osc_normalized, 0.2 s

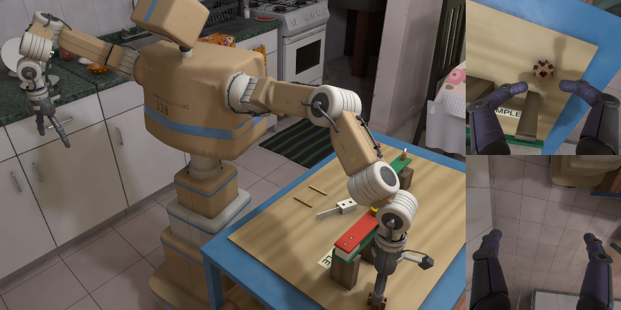R 370 -311 1017, 0 0 -100, 0 100 0, 126, tips 0 -74 146, 0 74 147. L 247 739 869, 0 0 -100, 99 17 0, 44, tips 0 31 130, 0 -30 131. Base. Camera 883 846 1630, -65 -52 -55, -59 80 -6

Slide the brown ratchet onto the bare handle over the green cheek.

[0.000, 0.000, 0.000, 0.000, 0.000, 0.000, -1.00, 0.000, 0.000, 0.000, 0.000, 0.000, 0.000, 0.002, -0.003, 0.001, -0.004, 0.002, -0.003, 0.31, 0.000, 0.000, 0.000, 0.000, 0.000, 0.000, 0.000, 0.000, 0.000]
